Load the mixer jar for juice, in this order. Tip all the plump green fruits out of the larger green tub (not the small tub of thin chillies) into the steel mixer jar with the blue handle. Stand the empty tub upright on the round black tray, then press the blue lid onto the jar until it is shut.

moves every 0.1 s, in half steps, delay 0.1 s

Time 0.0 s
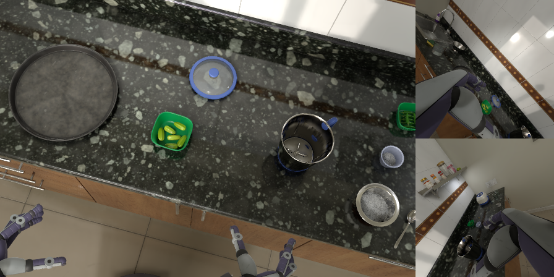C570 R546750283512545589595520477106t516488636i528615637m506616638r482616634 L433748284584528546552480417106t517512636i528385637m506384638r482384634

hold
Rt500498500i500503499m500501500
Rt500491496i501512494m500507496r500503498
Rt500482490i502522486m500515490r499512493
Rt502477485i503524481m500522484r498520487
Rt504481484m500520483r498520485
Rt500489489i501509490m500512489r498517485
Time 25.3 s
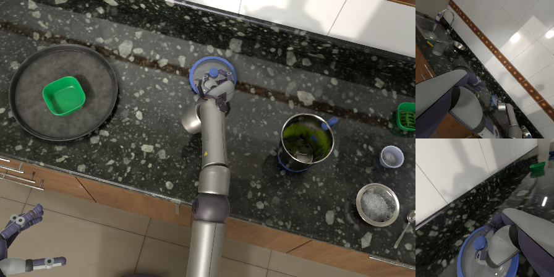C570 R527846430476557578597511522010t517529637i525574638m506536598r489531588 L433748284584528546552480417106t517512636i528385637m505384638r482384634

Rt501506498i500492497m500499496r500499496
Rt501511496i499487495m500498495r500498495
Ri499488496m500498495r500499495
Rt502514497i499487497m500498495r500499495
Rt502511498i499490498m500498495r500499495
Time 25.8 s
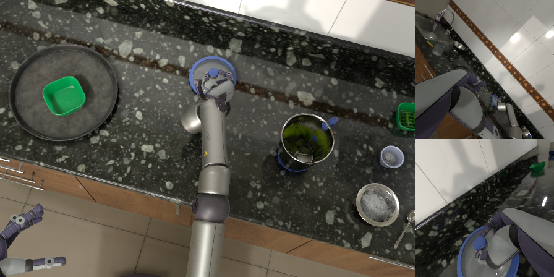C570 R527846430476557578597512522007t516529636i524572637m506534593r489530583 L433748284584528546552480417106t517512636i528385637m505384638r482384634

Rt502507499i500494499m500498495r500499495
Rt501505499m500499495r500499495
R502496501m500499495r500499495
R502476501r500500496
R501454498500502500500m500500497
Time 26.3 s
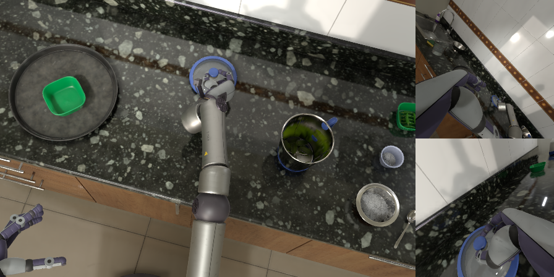C570 R527845430476557578597511522007t516529637i524573638m506532585r489528575 L433748284584528546552480417106t517512636i528385637m505384638r482384634

R503432495500504500500
R508420491500506500500t502507499
R514406485502512501500t502508499i499492498m500500498r500500499
R519400477502518501500t502509498i499491497m500500497r500500498
R528400466502522501500t502511497i499489497
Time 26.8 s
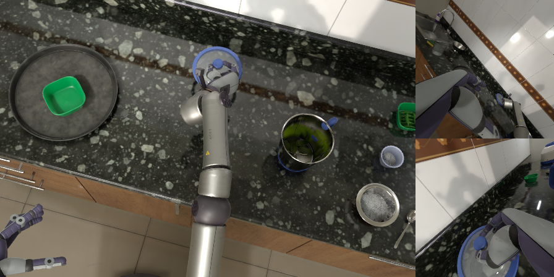C570 R529827428480557580598512517007t516529637i524573638m505532582r489528573 L433748284584528546552480417106t517512636i528385637m505384638r482384634

R535410458502524501500t502512497i499488497m500500498r500500498
R545416450503526502500t503513497i499487497
R551428444502528501500i499487496m500500499
R556438436502528501500t503513497i499486496m500500499
R561450432502526501500
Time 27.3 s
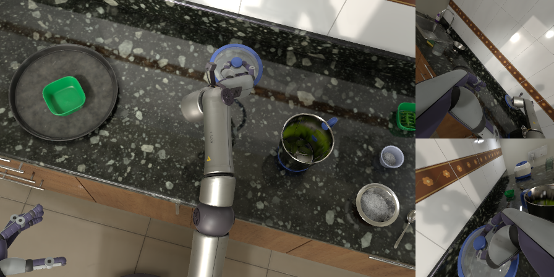C570 R541801414500555584599513491005t516530637i524572638m505532579r489528571 L433748284584528546552480417106t517512636i528385637m505384638r482384634

R567460429502526501500
R568470427502526501500
R570478424502528501500
R571486422502528501500t503514497
R569492422502526501500
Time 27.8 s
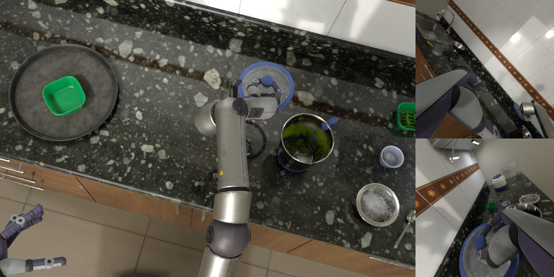C570 R559792396518553583594515470004t516531636i524570638m506532579r489528571 L433748284584528546552480417106t517512636i528385637m505384638r482384634

R571498422502526501500
R572504425502524501500
R571508426502522501500
R565508432500518500500
R557510438499512502500
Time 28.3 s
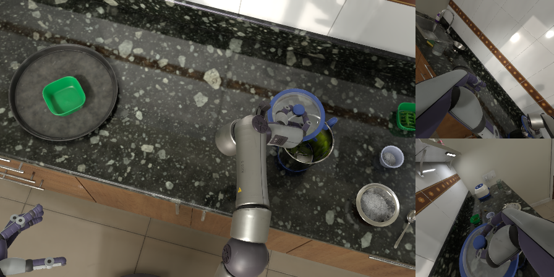C570 R581792373538551577584516448003t516531637i524570638m506532579r489528571 L433748284584528546552480417106t517512636i528385637m505384638r482384634

R545510450
R535508463500502500500
R519506481
R506502494
hold
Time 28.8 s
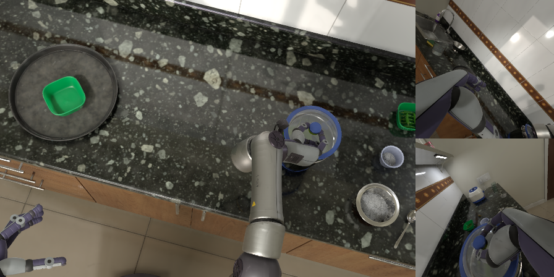C570 R590795363540551576582517445003t516531637i524570638m505532579r489528571 L433748284584528546552480417106t517512636i528385637m505384638r482384634

hold
R500512500500502504500
R499524497500502507500
R499530497501500506500
R498528499502500504500
R500524500501500503500
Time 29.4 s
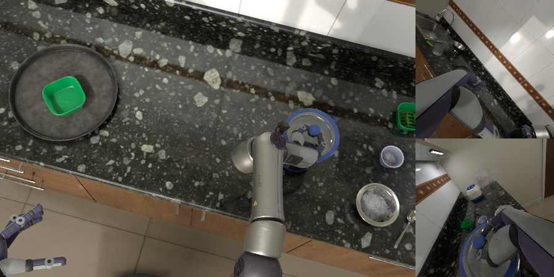C570 R590798362540552576581519444003t516531637i524570638m505532579r489528571 L433748284584528546552480417106t517512636i528385637m506384638r482384634

R500520500
R500516500
R500512500
R500506500
hold
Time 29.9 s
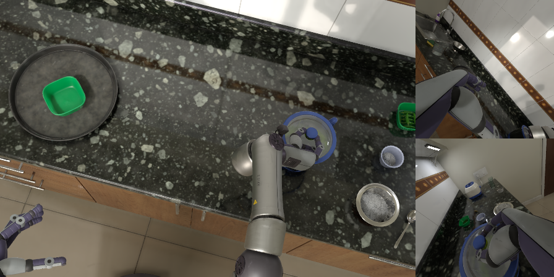C570 R590804362539552576581521445003t516531637i524570638m505532579r489528571 L433748284584528546552480417106t517512636i528385637m505384638r482384634

hold
R500506500
R500514500
R500520500
R500526500
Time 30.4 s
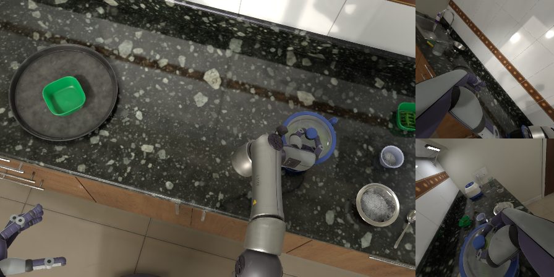C570 R590804362539552576581521445003t516531637i524570638m506532579r489528570 L433748284584528546552480417106t517512636i528385637m505384638r482384634

R497532501t501513497
R497536501
hold
hold
R499524502
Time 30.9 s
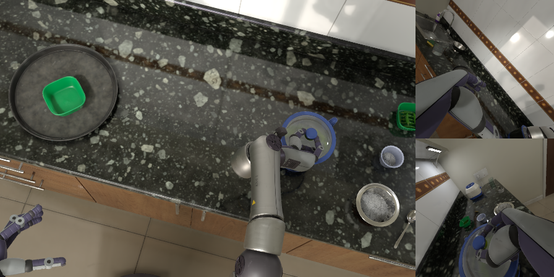C570 R590805362540551577581520445003t517531637i524569637m505532579r489527569 L433748284584528546552480417106t517512636i528385637m505384638r482384634

R499512502
R499504502500500504500
R499496502
hold
R500496500
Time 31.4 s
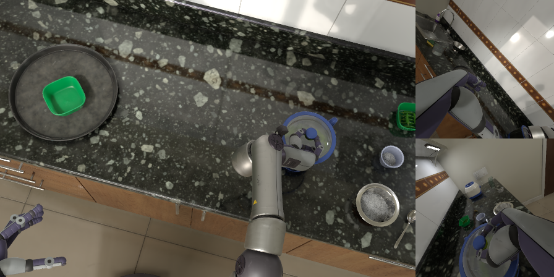C570 R590804362539552576581521445003t515532637i524570638m505532579r489528571 L433748284584528546552480417106t517512636i528385637m506384638r482384634

hold
Rt503512497
Rt502509498i499491498
R500498500t501503499i500497499
R500500500t500499500i500501500
Rt500499500i500501500
Rt500498500i500502500
Rt500498500i500503500
Rt501494500i501507500m500500503r500500503
Rt501489500i501514500m500502510r500501510
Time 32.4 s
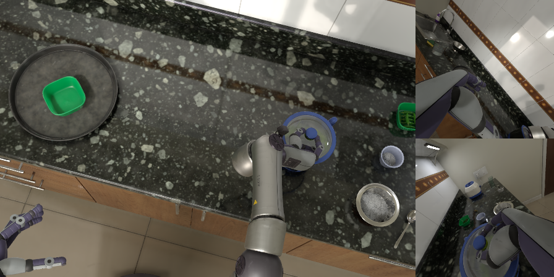C570 R590804362538552576581521445006t514529637i524572638m505532579r489528571 L433748284584528546552480417106t517512636i528385637m506384638r482384634

Rt501491500i501515500m500502513r500501512
Rt501494500i501513500m500503513r500502511
Rt501498500i501509500m500503509r500502508
Rm500502506
R499500497t501497500i501508500r500501505
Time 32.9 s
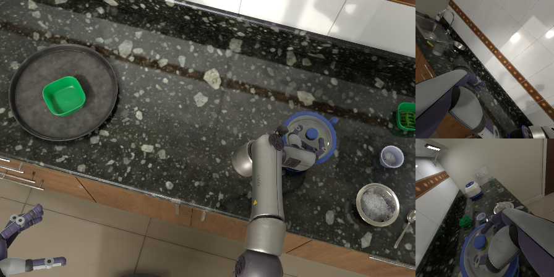C570 R590804362538552576581521445025t516519637i526586638m505534594r489530584 L433748284584528546552480417106t517512636i528385637m505384638r482384634

R495484490t500492500i501511500r500501504
R489460477t500493500i501507500r500501502
R481442462i500498500m500501501r500500499
R475434452i499495501
R472436446
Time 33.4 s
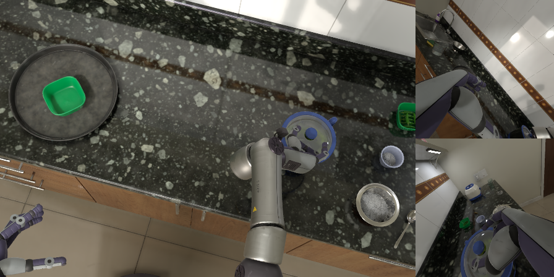C570 R588796357538552576581521445038t516511637i527596638m505536598r489531589 L433748284584528546552480417106t517512636i528385637m506384638r482384634

R472444443i500498500
R473456448
R478466456
R489482477
R495494492
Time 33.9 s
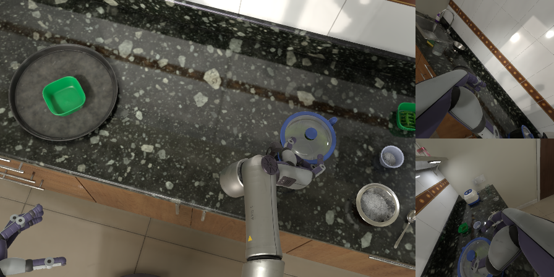C570 R580783343538552576581521445037t516511637i526592638m506537599r489531588 L433748284584528546552480417106t517512636i528385637m505384638r482384634

hold
R500500500
hold
hold
hold
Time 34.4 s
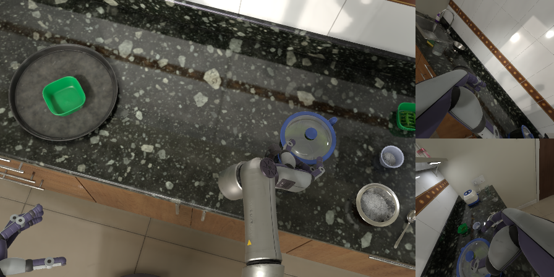C570 R580782342538552576581521445037t516511637i526592638m505537599r489531588 L433748284584528546552480417106t517512636i528385637m506384638r482384634

hold
hold
hold
hold
hold
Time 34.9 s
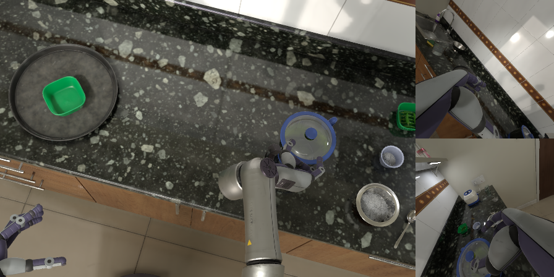C570 R580782342538552576581522445037t516511637i526592638m505537599r489531588 L433748284584528546552480417106t517512636i528385637m506384638r482384634

done
